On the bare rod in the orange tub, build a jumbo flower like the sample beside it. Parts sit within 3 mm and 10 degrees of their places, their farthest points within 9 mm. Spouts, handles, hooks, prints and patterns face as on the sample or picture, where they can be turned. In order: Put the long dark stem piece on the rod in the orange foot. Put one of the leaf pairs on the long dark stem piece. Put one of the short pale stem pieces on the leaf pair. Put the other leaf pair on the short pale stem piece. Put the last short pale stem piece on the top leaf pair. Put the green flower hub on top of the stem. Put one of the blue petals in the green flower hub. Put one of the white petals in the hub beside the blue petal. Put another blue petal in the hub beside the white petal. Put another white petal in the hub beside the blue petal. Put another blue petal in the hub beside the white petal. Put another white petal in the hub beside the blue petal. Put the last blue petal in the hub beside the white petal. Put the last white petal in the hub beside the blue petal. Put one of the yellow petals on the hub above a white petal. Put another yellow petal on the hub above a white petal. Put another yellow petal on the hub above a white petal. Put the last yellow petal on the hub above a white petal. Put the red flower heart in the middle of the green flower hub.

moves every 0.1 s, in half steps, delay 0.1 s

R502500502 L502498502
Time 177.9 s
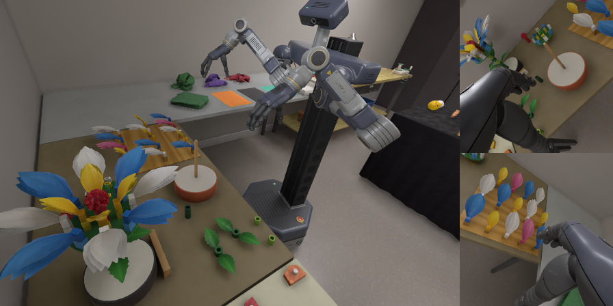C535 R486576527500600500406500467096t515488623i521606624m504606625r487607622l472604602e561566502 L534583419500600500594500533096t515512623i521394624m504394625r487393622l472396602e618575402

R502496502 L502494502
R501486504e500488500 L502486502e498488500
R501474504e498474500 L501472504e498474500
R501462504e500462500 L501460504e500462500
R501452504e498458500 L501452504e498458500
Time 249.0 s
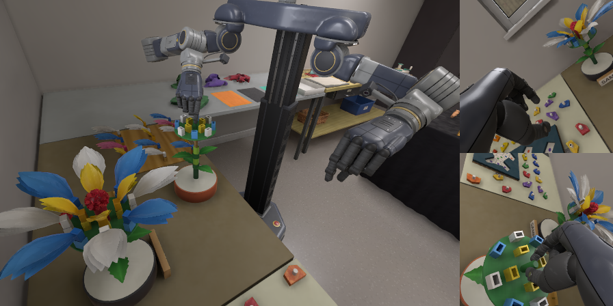C535 R476581414500600500507500400002t515535624i516559625m507545563r490542556l478542551e424549499 L554565333470594483582535546019t515477625i515429626m507456574r490460566l479461559e644544406

R501516504496500501500
R501518504496500499500i501489496
R501516504
R501516506
R501516506
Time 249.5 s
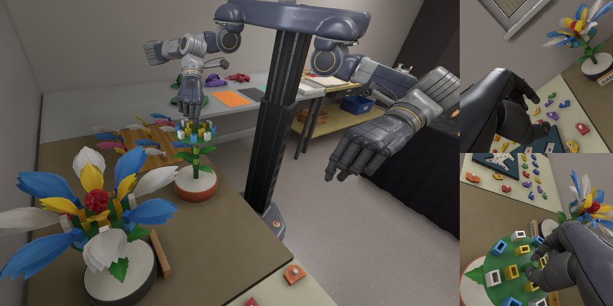C535 R476585415500600498507498400001t516535624i516559625m507545563r490543556l478542551e424552501 L554565333470594483582535546019t515477625i515429626m507456574r490460566l479461559e644544406

R499510504500502500500
Rt501510497i502491497e498496502
Rt501511496i502489496
hold
R499502504500500500500t501508497i501492497
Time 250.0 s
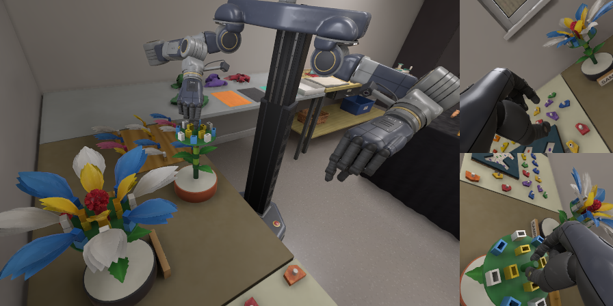C535 R476587415500600497507497400001t516535624i516559625m507545563r490543556l478542551e424553502 L554565333470594483582535546019t515477625i515429626m507456574r490460566l479461559e644544406

Rt500503499i500497499
R500498502t500499500i500501500
R500498502t500498500i500502500
R500496502t500498500i500502500
R500482502
R498470502502500500500t500503501i500498501m500499512r500497510l501497509
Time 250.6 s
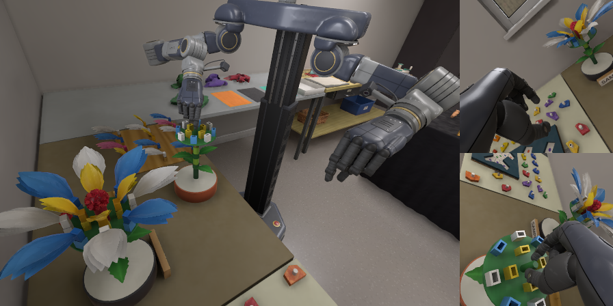C535 R476585415500600497507497400006t515532624i516561625m507545563r490543556l478542551e424552501 L554565333470594483582535546019t515477625i515429626m507456574r490460566l479461559e644544406

R498472502
R500482502502500500500t500505500i500496500
R502492502502500500500t499506500i500494500l500500502
R500500502502500500500t499506500i500494500
Rt500505500i501494500
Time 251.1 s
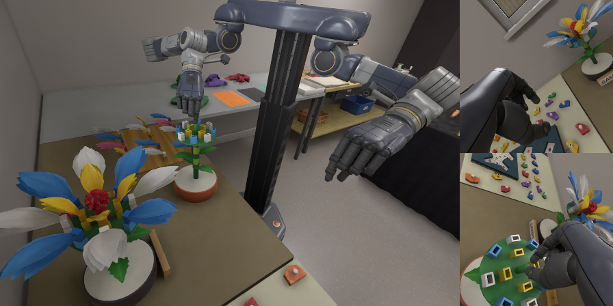C535 R476581415500600499507499400000t515538625i516557626m507544574r490540566l479539560e424549499 L554565333470594483582535546019t515477625i515429626m507456574r490460566l479461559e644544406

R500502502t501504499i501495499
R500508502t501508497i502491497m500500498r500500498l500501498
R499518504500498500500t501513495i502486495m500500497r500500497l501500497
R499522504500496500500t500505498i500495498m500500497r500500497l501500497
R499524504500496500500t501506498i501493498m500500497r500500497l501500497
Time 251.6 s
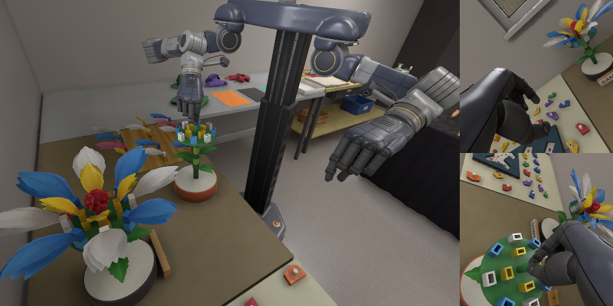C535 R476584415500600500508500400000t515542624i516552626m507544572r490540564l479539558e424550499 L554565333470594483582535546019t515477625i515429626m507456574r490460566l479461559e644544406

R499526504t501511497i502489496m500500497r500500497
R499526504500498500500t501513496i502487495m500500497r500500497l500500498e501510508
R499526504500496500500m500500497r500500497l500500498
R497528506m500500497l500500498
R495528505502498500500m500500497r500501497l500501498
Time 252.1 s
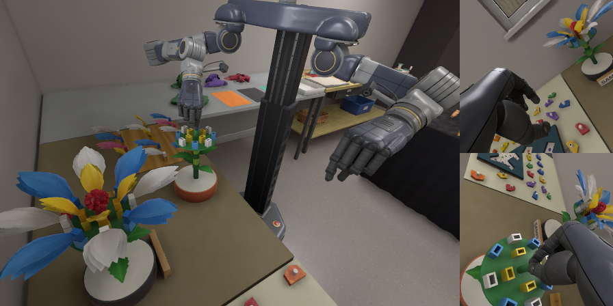C535 R476588414500600499511499401000t514543624i516553626m507544568r490540560l479539554e424553501 L555565334470594483582535546019t515477625i515429626m507456574r490460566l479461559e644544406

Rt502507498i502490497m500500497
R496514501t502506498i502491497m500500499r499502499l500501499
R496498499r499501501l500501500
R496490499t501502499i500495498m500500503r500500502l500500501
R499486504t500497499i498507501m500500506r500498503
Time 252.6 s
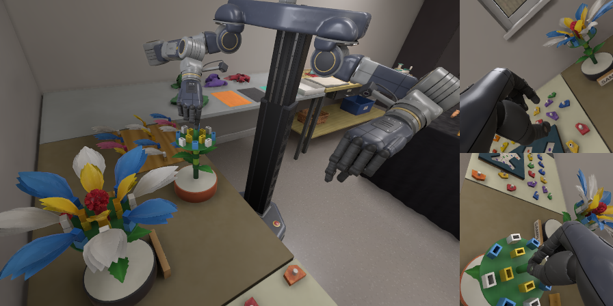C535 R476587414500600500511500401000t515541625i517551625m507544565r490541558l478541553e424553501 L554566333470594483582535546019t515477625i515429626m507456574r490460566l479461559e644545406

R503478507t500493499i498510500m500499508r500499506l500499504
R503476505i499511501m500500506r500500504
R502486502i499506499r500500503
R500496502r500500502l500500502
Rr500500502
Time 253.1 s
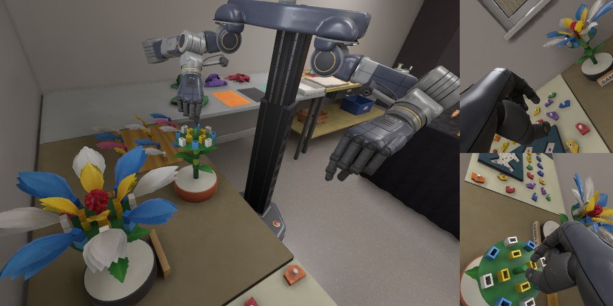C535 R476583414500600500511500401003t515534624i516560626m507544574r490540564l478540557e424550500 L555565333470594483582535546019t515477625i515429626m507456574r490460566l479461559e644544406

Ri500501500r500500502l500500502
hold
R499498504l501500501
hold
Rl501499501
R500496502
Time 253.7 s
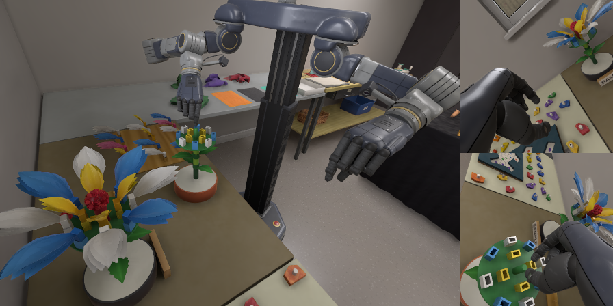C535 R476583414500600500511500401004t515533624i516561625m507544574r490540566l479540559e424550500 L554565333470594483582535546019t515477625i515429626m507456574r490460566l479461559e644544406

R500488502t500497501i499502500
R495484505500504500500t500493501i499507500
R486486512500510500500e496484510
R472490522500518502500
R459496530499528504500
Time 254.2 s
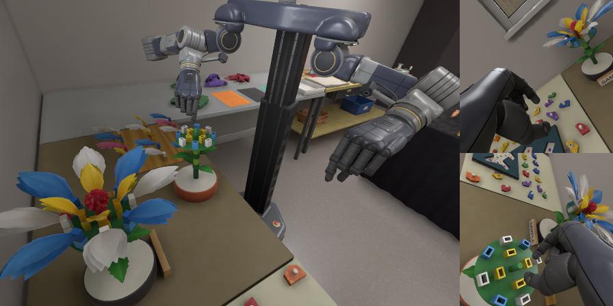C535 R474580415499600500506500400013t515527625i515567625m507544574r490540566l479539560e423548500 L554565333470594483582535546019t515477625i515429626m507456574r490460566l479461559e644544406

R450498535499534504500
R448498536499538504500
R448500536501538504500e499492532
R448502536501536504500e501490531
R448502534501536504500e499490532
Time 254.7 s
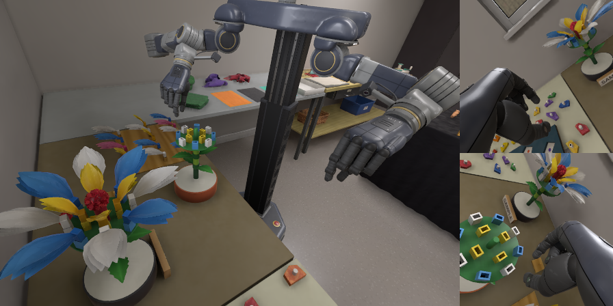C535 R460580425496600501473500404014t515527625i515567625m507544574r490540566l479539560e423547511 L554565333470594483582535546019t515477625i515429626m507456574r490460566l479461559e644544406

R448506534502538502500
R450510535504538503500
R452514533503536505500
R453516531503536505500
R452518533501536504500
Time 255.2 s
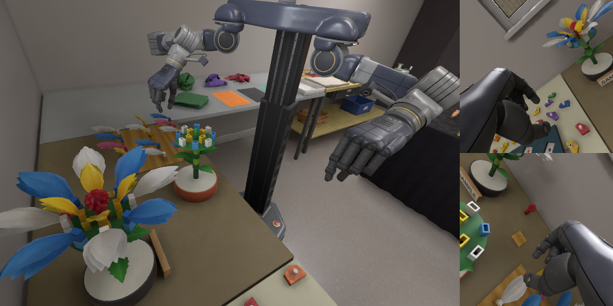C535 R446583434494600505441500419014t515527625i515567625m507544574r490540566l479539560e423547518 L554565333470594483582535546019t515477625i515429626m507456574r490460566l479461559e644544406

R453520531501538504500e501502516
R453524531504538503500
R453526531504536503500
R455528531504536503500
R455530529504538503500
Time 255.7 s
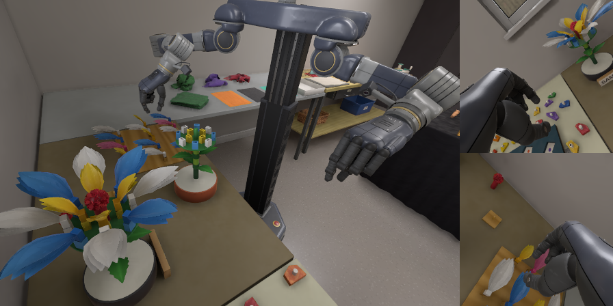C535 R433589442494599509417500445014t515527625i515567625m507544574r490540566l479539560e425549523 L554565333470594483582535546019t515477625i515429626m507456574r490460566l479461559e644544406

R457530530504538503500e502508500
R457532530504536503500e502506502
R455534529504536503500
R455536529504536501500
R457536530504536501500
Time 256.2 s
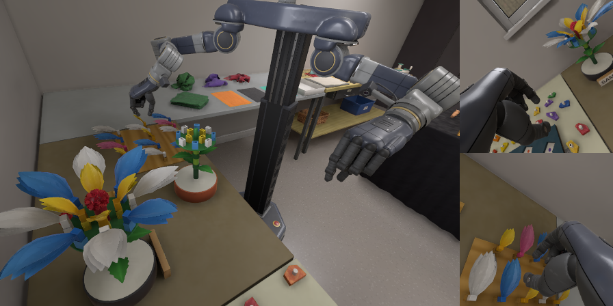C535 R420599450496599514403500478014t515527625i515567625m507544574r490540566l479539560e426552524 L554565333470594483582535546019t515477625i515429626m507456574r490460566l479461559e644544406

R457534530504538501500
R457536530504538501500e503514492
R455536527504536501500
R455536527504536501500
R457534530504536501500
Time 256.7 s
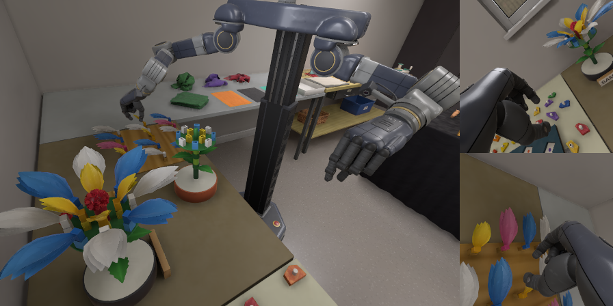C535 R408609458503598519401500513014t515527625i515567625m507544574r490540566l479539560e427557524 L554565333470594483582535546019t515477625i515429626m507456574r490460566l479461559e644544406

R457534530504536499500
R455536529504538499500e502512484
R457536530504538499500e501510482
R457536530502536500500e501512482
R457536528502536500500
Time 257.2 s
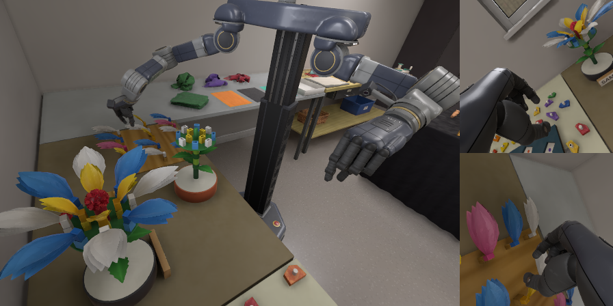C535 R396619466511597520412500547014t515527625i515567625m507544574r490540566l479539560e428562520 L554565333470594483582535546019t515477625i515429626m507456574r490460566l479461559e644544406

R457534530504536499500
R457536530504536499500
R459538528502536498500
R461538526502536498500
R468532523502532498500
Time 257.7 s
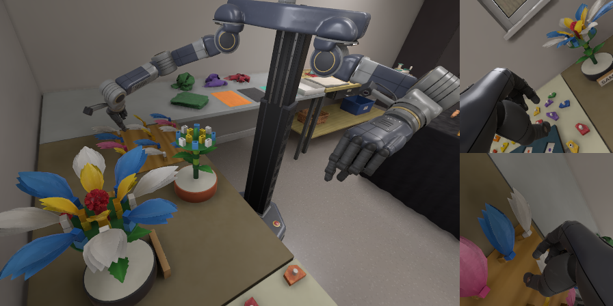C535 R384629473520596518433500575014t515527625i515567625m507544574r490540566l479539560e429565513 L554565333470594483582535546019t515477625i515429626m507456574r490460566l479461559e644544406

R477526517500526498500
R488516510500514500500
hold
hold
hold
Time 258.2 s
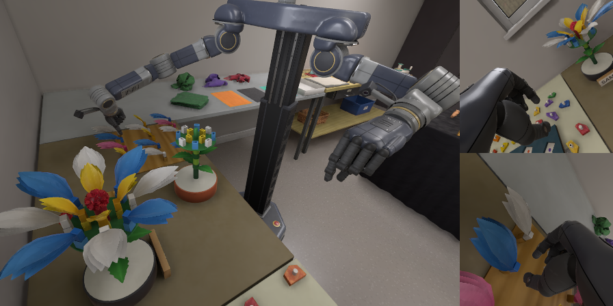C535 R380634476523596515446500584014t515527625i515567625m507544574r490540566l479539560e429566507 L554565333470594483582535546019t515477625i515429626m507456574r490460566l479461559e644544406

hold
R500524500
R500546500t500507500i500495500e506510475
R500552500t500508500
R500544500i501494500
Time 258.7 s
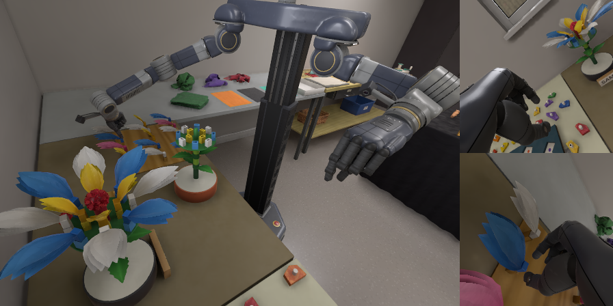C535 R380641476523596515446500584010t515530625i515565626m507544574r490540566l479539560e430568504 L554565333470594483582535546019t515477625i515429626m507456574r490460566l479461559e644544406

R502526500t501506500i501494500
Rt501502500i501494500
Rt501505498i501497499
Rt501509496i501493497m500500498r500501498l500501498
Rt501514495i501490496m500500497r500500497l501500497
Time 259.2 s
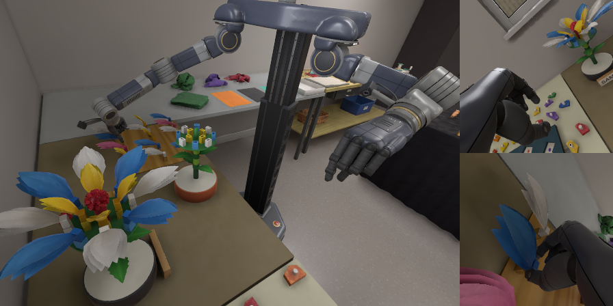C535 R380646475523596515446500584003t515534624i516561626m507544573r490540566l479539559e431570501 L554565333470594483582535546019t515477625i515429626m507456574r490460566l479461559e644544407

Rt501512496i501489496m500500497r500500497l501500497
Rm500500497r500500497l501500497
Rm500500497r500500497
Rm500500497r500500497l500500498
R502498500500502500500m500500497r500500497l500500498
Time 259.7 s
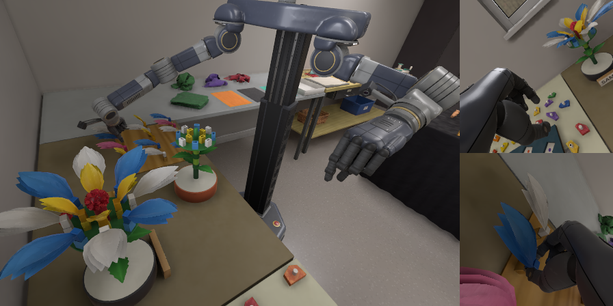C535 R380646475523596515446500584001t515536624i516560625m507544569r490540561l479539555e431570501 L554565333470594483582535546019t515477625i515429626m507456574r490460566l479461559e644544406

hold
Rm500500497r500501497l500501498
hold
Rm500500497l500501498
R502488502
R502468502t501509498i501491498m500501498r499501499l500501499
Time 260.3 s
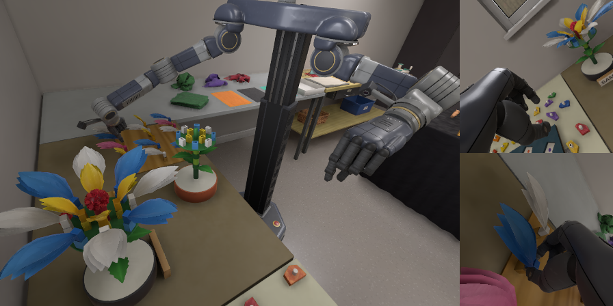C535 R380646475523596515447500585001t515536624i516560625m507544565r490541557l479540552e431570501 L554565333470594483582535546019t515477625i515429626m507456574r490460566l479461559e644544406

R502454502500496500500i501492498
R502454502500488500500t501508498r500501499
R504456501500478500500r500502499
R508454499500470500500e491482541
R511454496498464500500e491480543
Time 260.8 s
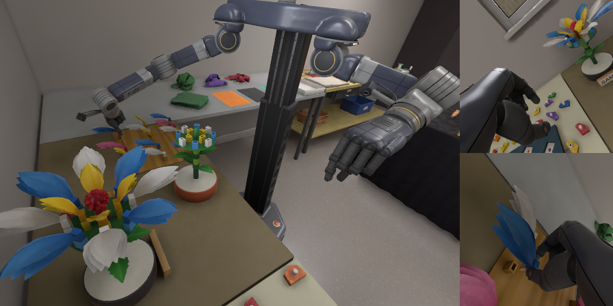C535 R380635475522596517439500579002t515536624i516560625m507545563r490542556l478541551e429567508 L554565333470594483582535546019t515477625i515429626m507456574r490460566l479461559e644544407

R517458495498462500500e493482541
R521460493500462502500i501492497
R524462492500462502500
R526464488500462500500
R528464488500462500500
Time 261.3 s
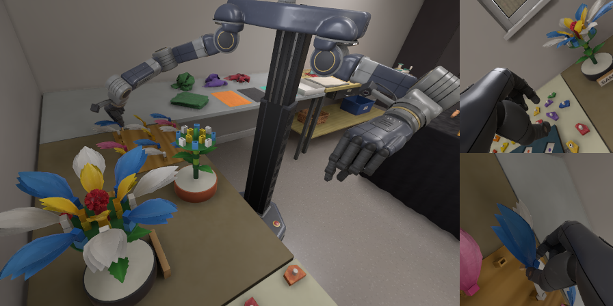C535 R385624473513596523415499553002t515536624i516560625m507545563r490543556l478541551e428562520 L554565333470594483582535546019t515477625i515429626m507456574r490460566l479461559e644544406

R528466488498462500500
R532468487498462500500e500480528
R534468487500464500500e498476524
R534468487500464500500e498476524
R535470485498462500500
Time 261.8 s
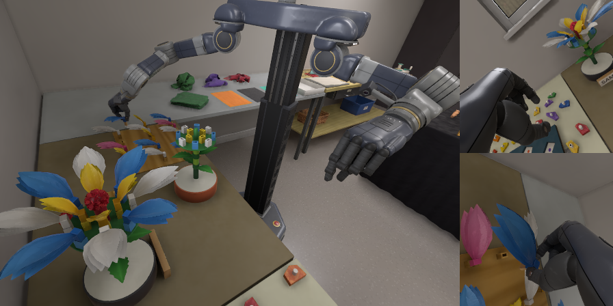C535 R393614469504597526402499519002t515536624i516560625m507545563r490543556l478541551e429557529 L554565333470594483582535546019t515477625i515429626m507456574r490460566l479461559e644544406

R537470486498462500500
R539470486500462500500
R539470484500462500500
R539472484498462500500
R539472484498462500500e503478521
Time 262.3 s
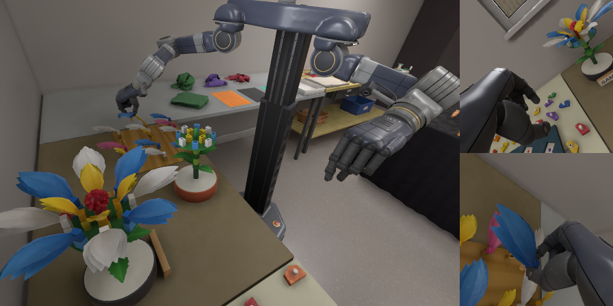C535 R403606464494597525402499482002t515536624i516560625m507545563r490543556l478541551e429552536 L554565333470594483582535546019t515477625i515429626m507456574r490460566l479461559e644544406

R541472484498462500500e503478517
R541472484498464498500t502507498e503480519
R539472484498464498500e503480517
R539472486500462500500e503480517
R541472486500462500500e503480517
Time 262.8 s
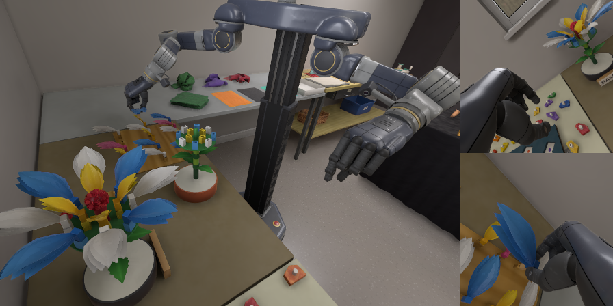C535 R413599459486597520414499449002t515536624i516560625m507545563r490543556l478541551e430547541 L554565333470594483582535546019t515477625i515429626m507456574r490460566l479461559e644544406

R541474484498462500500e505482517
R541474484498462500500
R539474486498462498500
R539474486498462498500
R541474484498462500500
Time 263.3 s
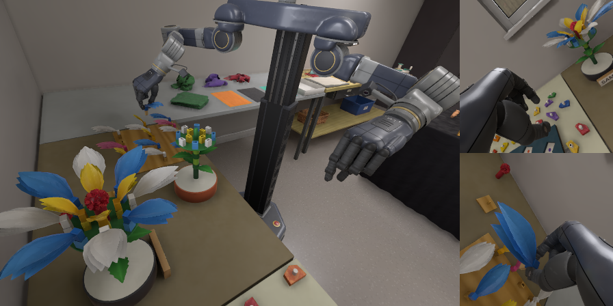C535 R424592454480597514439499421002t516536624i516560625m507545563r490543556l478541551e432542546 L554565333470594483582535546019t515477625i515429626m507456574r490460566l479461559e644544406

R541476484500462500500
R541478484500462498500e501482506
R541480484498462498500e502478502
R541480484498464500500
R541480484498462500500
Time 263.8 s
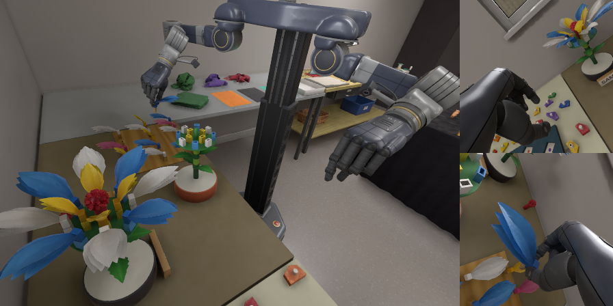C535 R435585449477597505471498404002t516536624i516560625m507545563r490543556l478541551e433537547 L554565333470594483582535546019t515477625i515429626m507456574r490460566l479461559e644544406

R541480484498462498500
R541484484498462498500
R541486482500462498500
R541488484500462498500
R543488483498462500500e489494480
